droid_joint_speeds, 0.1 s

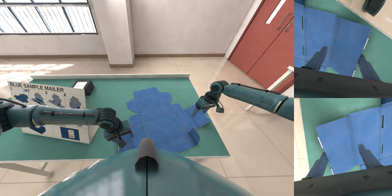R joints 69 55 -90 81 90 -70 5, 483 -326 42, -5 14 -99, -33 93 15, 73. L joints 70 45 -103 123 60 -67 104, 328 119 41, 6 -14 -99, -33 93 -15, 73. Torso joints 438. Base. Head 0 46. Camera 109 0 567, 70 0 -72, 0 -100 0

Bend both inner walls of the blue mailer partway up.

[0.10, 0.04, 0.04, 0.28, -0.04, -0.12, 0.25, 0.36, 0.12, -0.14, 0.13, 0.01, 0.19, -0.14, 0.04, 0.36, -0.001, 0.000, 0.000, 0.00, 0.00, 0.00]
